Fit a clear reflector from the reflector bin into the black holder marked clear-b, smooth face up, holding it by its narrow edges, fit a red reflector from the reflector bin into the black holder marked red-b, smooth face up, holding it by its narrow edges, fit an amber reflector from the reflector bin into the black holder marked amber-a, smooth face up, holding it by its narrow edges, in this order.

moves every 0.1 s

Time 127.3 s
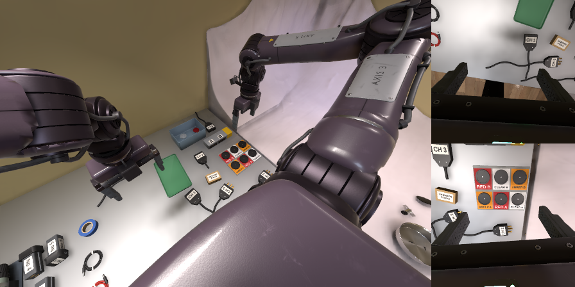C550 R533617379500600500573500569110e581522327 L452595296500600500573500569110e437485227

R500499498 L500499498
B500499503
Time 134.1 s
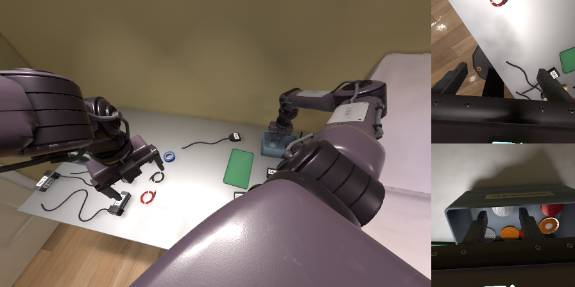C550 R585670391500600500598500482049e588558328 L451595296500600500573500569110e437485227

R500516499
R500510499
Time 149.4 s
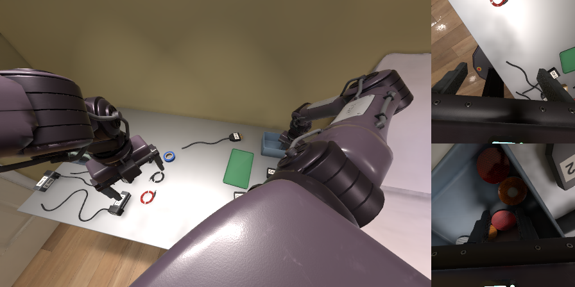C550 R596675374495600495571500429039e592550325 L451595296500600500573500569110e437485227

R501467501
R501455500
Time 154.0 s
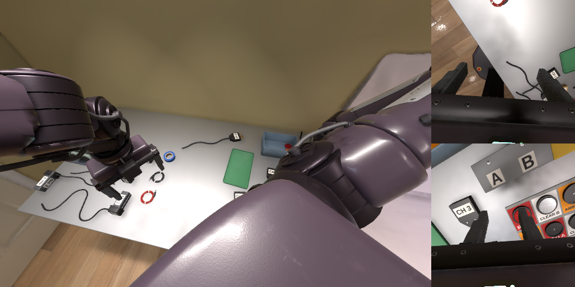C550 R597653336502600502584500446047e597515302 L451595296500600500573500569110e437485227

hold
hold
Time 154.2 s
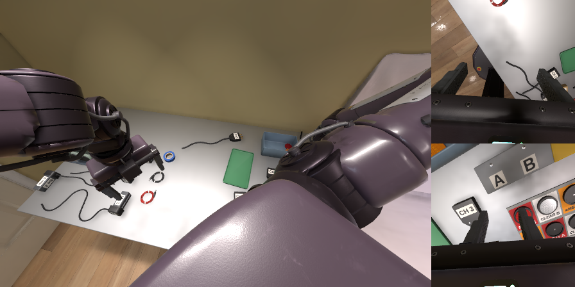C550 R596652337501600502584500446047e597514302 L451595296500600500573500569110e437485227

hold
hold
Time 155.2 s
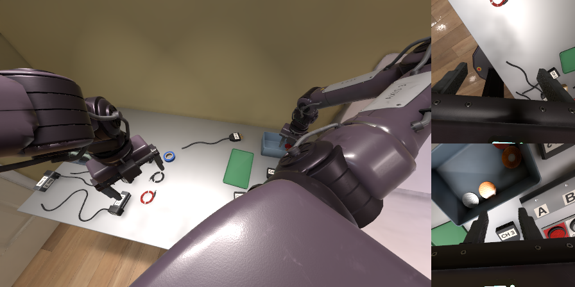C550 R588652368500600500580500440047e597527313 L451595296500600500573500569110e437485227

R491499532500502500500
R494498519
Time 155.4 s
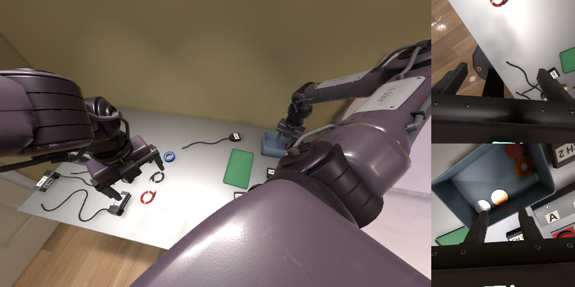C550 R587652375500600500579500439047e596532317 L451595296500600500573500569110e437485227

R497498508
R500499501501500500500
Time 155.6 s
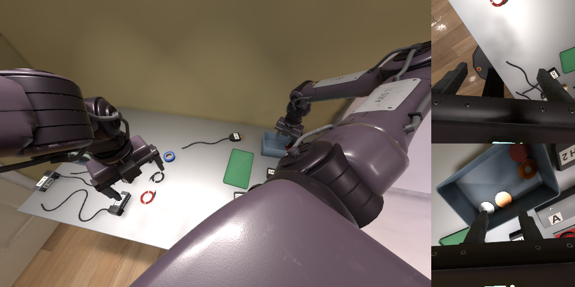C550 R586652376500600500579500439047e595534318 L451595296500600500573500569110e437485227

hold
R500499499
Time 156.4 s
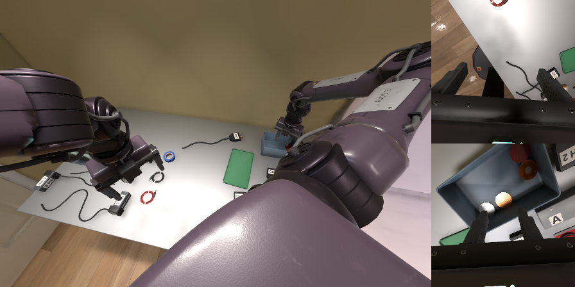C550 R586652377500600500579500439047e595534318 L451595296500600500573500569110e437485227

R500499499
hold
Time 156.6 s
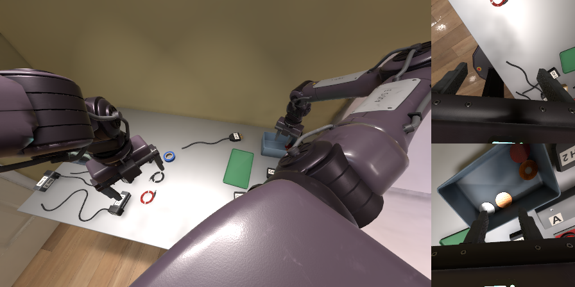C550 R586652377500600500579500439047e595534318 L451595296500600500573500569110e437485227

R500508499
R500523500
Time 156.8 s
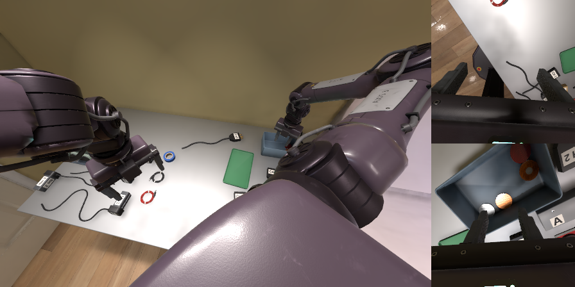C550 R586655377500600500579500439047e595535319 L451595296500600500573500569110e437485227

R500533501
R500535500
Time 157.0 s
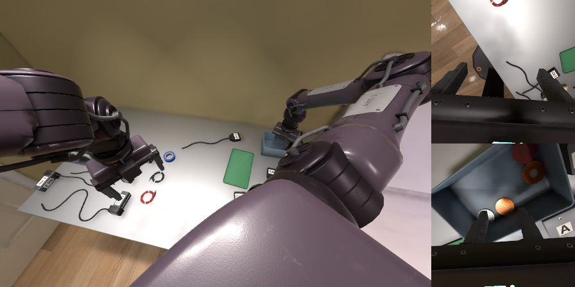C550 R586663377500600500579500439047e594540322 L451595296500600500573500569110e437485227

R501531498
R500525497
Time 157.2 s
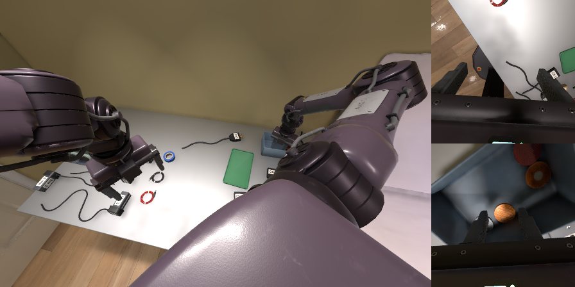C550 R586670377500600500579500439047e593545323 L451595296500600500573500569110e437485227

R499519496
R499513496
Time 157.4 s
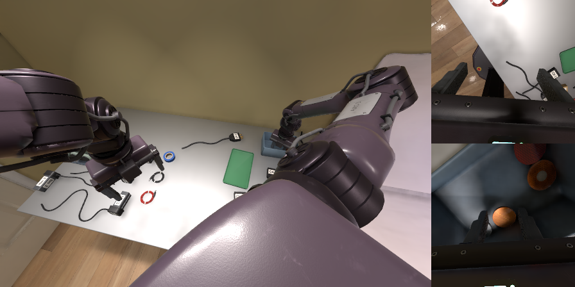C550 R586674377500600500579500439047e592548325 L451595296500600500573500569110e437485227

R500507498
R500504499
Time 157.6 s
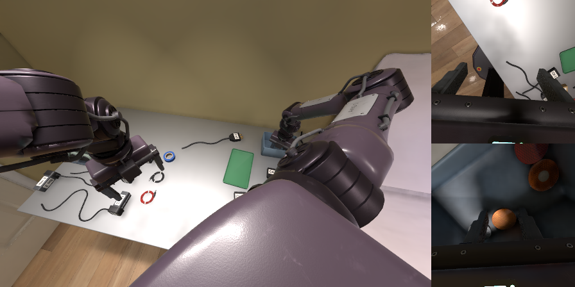C550 R586676377500600500579500439047e592549325 L451595296500600500573500569110e437485227

hold
hold
R500499499500500500480
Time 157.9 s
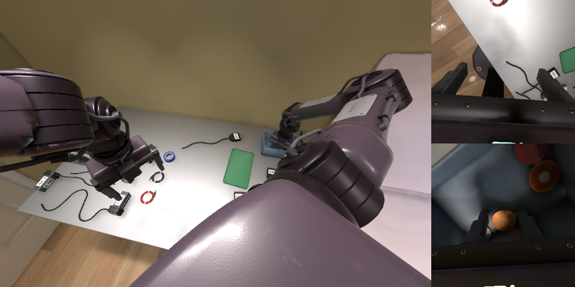C550 R586676377500600500579500439047e592550325 L451595296500600500573500569110e437485227

hold
hold
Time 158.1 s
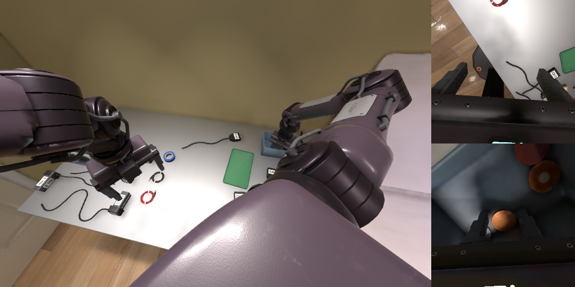C550 R586676377500600500579500439047e592550325 L451595296500600500573500569110e437485227

hold
hold
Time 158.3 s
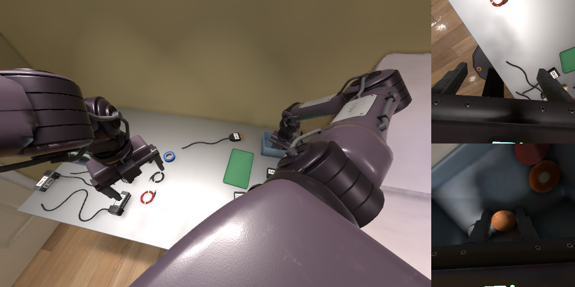C550 R586676377500600500579500439039e592550325 L451595296500600500573500569110e437485227

hold
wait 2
R500492499
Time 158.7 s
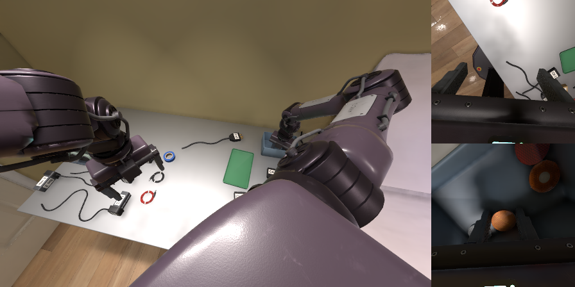C550 R586676377500600500579500439038e592550325 L451595296500600500573500569110e437485227

R500483500
R501469502
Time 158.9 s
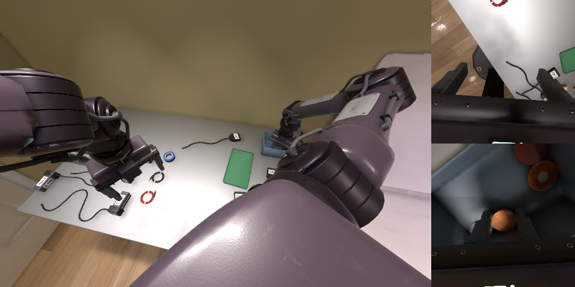C550 R586673377500600500579500439038e592548324 L451595296500600500573500569110e437485227

R501457501
R501452499
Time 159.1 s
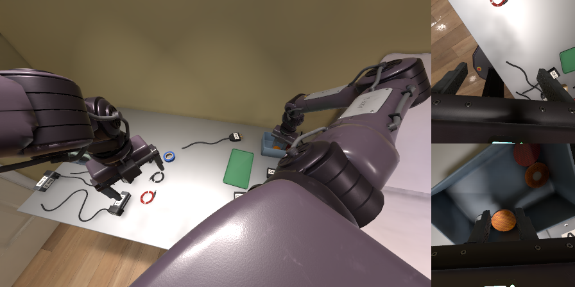C550 R587664378500600500579500439038e594541322 L451595296500600500573500569110e437485227

R501455495
R504469478
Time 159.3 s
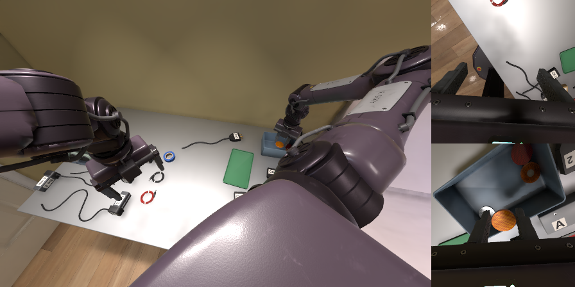C550 R587654377500600501579500439038e595535319 L451595296500600500573500569110e437485227

R505483461500499500500
R506493450
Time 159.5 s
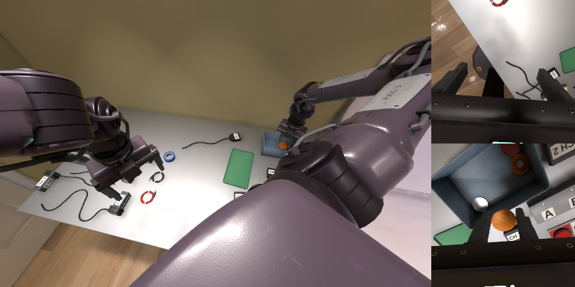C550 R588650369501600501579500439038e597528314 L451595296500600500573500569110e437485227

R507498444500499501500
R508500442500498501500
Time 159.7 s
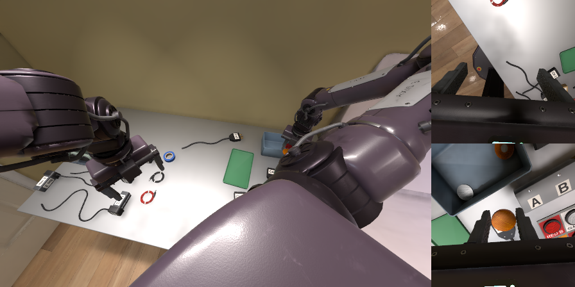C550 R589650357500600501580500440038e597521308 L451595296500600500573500569110e437485227

R508501442
R507503443499499500500
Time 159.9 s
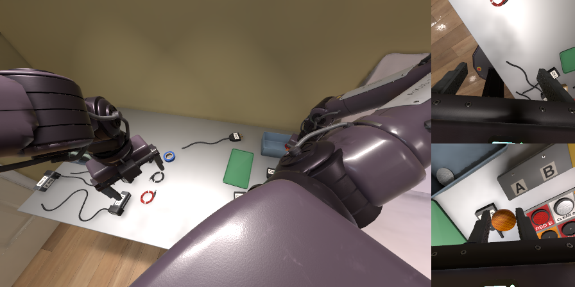C550 R591650345500600501580501441038e598516303 L451595296500600500573500569110e437485227

R507507443499499500500
R507513445500498500500
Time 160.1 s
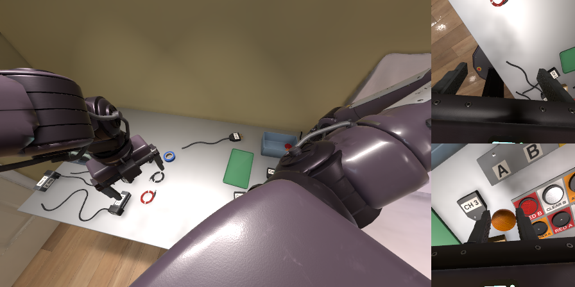C550 R592652332500600500581500441038e598513300 L451595296500600500573500569110e437485227

R507519446
R507522447500499500500
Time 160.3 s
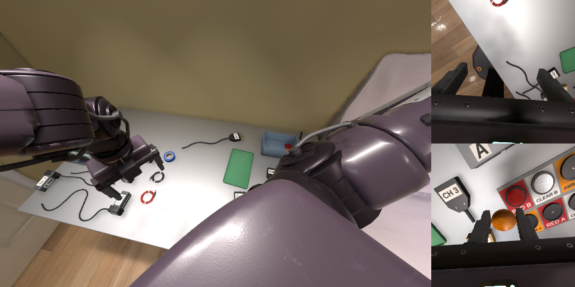C550 R594656321500600500582500442038e598513299 L451595296500600500573500569110e437485228

R507521449500499500500e506512502
R506516459500499500500
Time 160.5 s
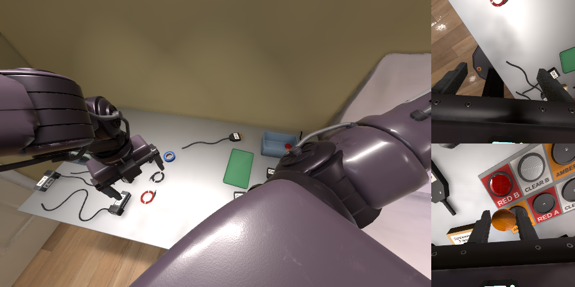C550 R595661309500600500582500443038e599516299 L451595296500600500573500569110e437485228

R504511471500499500500
R502505485
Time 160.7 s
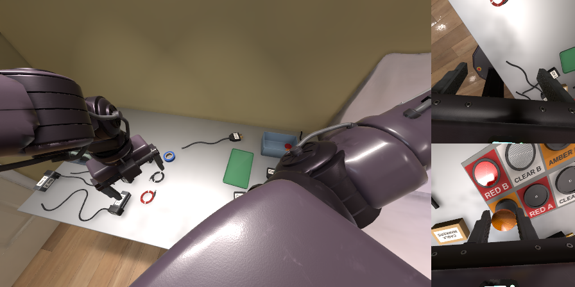C550 R596663304500600500583500443038e600518300 L451595296500600500573500569110e436485228

hold
R500499498
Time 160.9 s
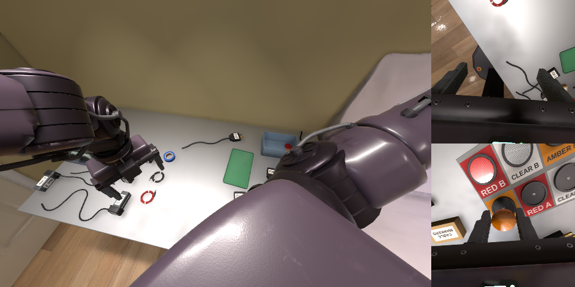C550 R596664302500600500583500444038e600518300 L451595296500600500573500569110e437485228

hold
R500501499501500500500
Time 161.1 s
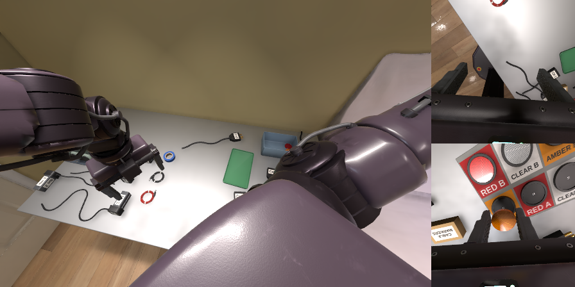C550 R596664302500600500583500444038e600518300 L451595296500600500573500569110e437485228

R500512500505500497500
R501521500509500494500
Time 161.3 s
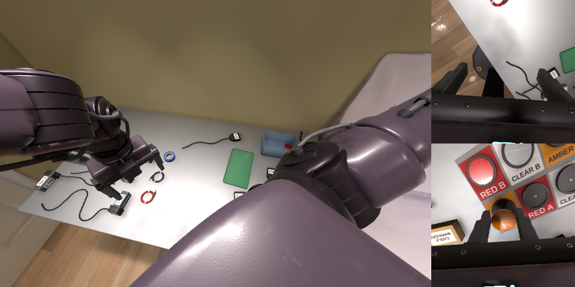C550 R596668302503600505583500444038e601521301 L451595296500600500573500569110e437485228

R501519500507500495500
R501513500
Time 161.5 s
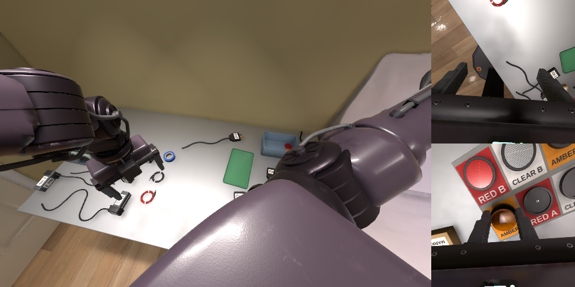C550 R597672302506599509583500444038e602527304 L451595296500600500573500569110e437485228

R500508499
R500505498
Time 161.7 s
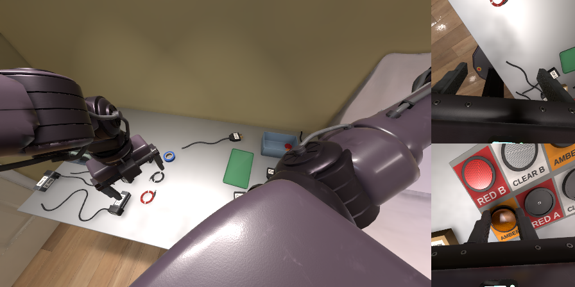C550 R597673302506599509583500444038e602529305 L451595296500600500573500569110e437485227

R499502497
R498500496499500501500
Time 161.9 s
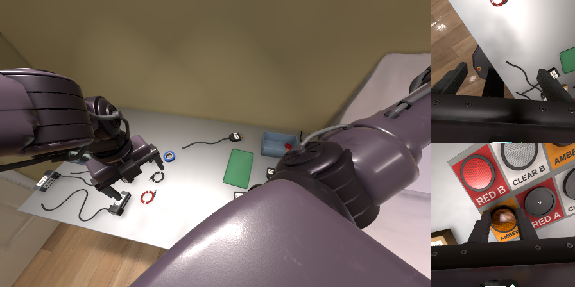C550 R597674302506599509583500444038e602530306 L451595296500600500573500569110e437485228

R498501497495500503500
R500503498492500506500
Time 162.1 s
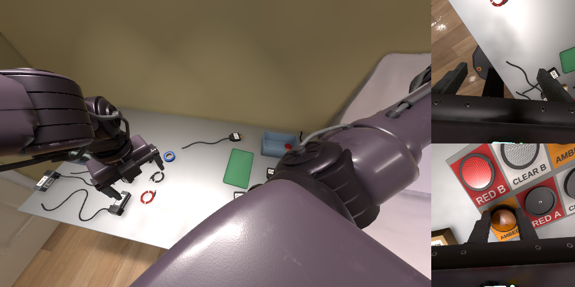C550 R596674302503600504583500444038e602529306 L451595296500600500573500569110e437485228

R500502499494500505500
hold
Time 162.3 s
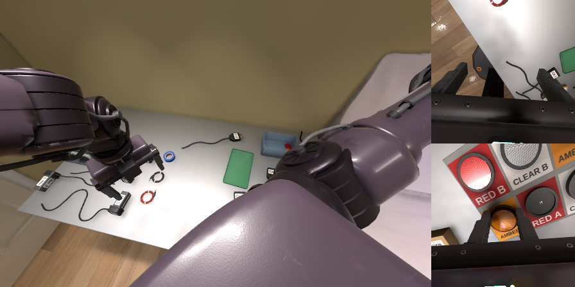C550 R596674302500600500583500444038e602529306 L451595296500600500573500569110e437485227

hold
hold
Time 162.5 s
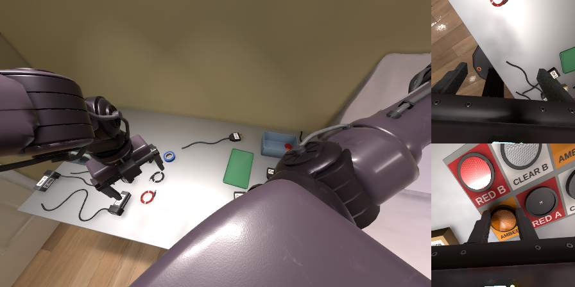C550 R596674302500600501583500444038e602529306 L451595296500600500573500569110e437485227

hold
R500500499500500500512
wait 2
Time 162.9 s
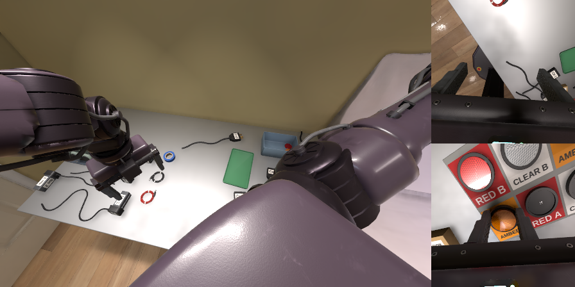C550 R596674302500600500583500444038e602529307 L451595296500600500573500569110e437485228

hold
hold
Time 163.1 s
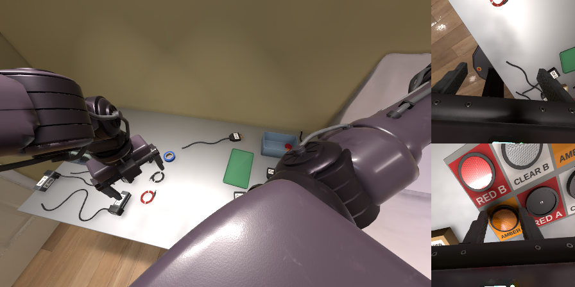C550 R596674302500600500583500444050e602529307 L451595296500600500573500569110e437485228

hold
R500498499
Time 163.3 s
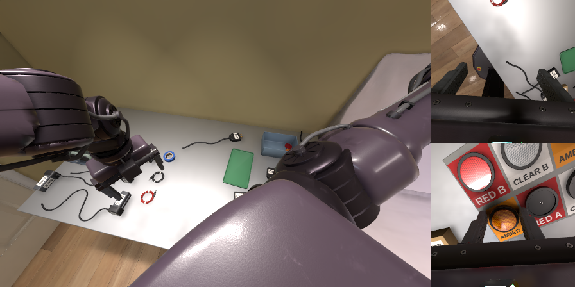C550 R596675302500600501583500444050e602530307 L451595296500600500573500569110e437485228

R500493498
R499485496500500500520
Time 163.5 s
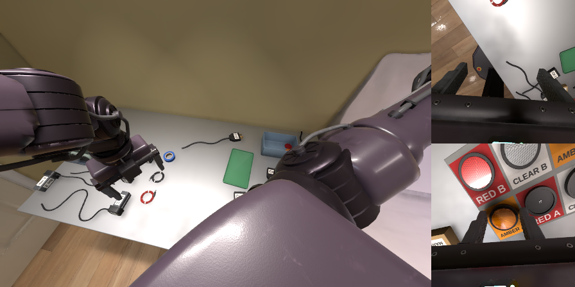C550 R596673302500600501583500444050e602528306 L451595296500600500573500569110e437485227

R494475489
R487468482
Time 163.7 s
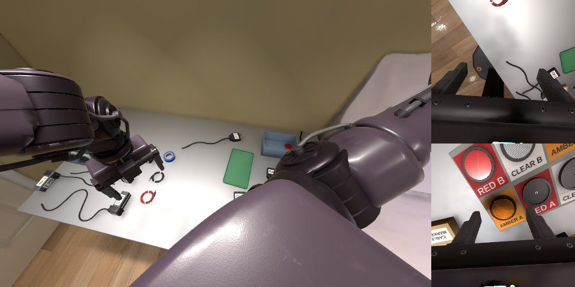C550 R594666299500600500583500444070e601523302 L451595296500600500573500569110e436485227

R482465473
R480466468
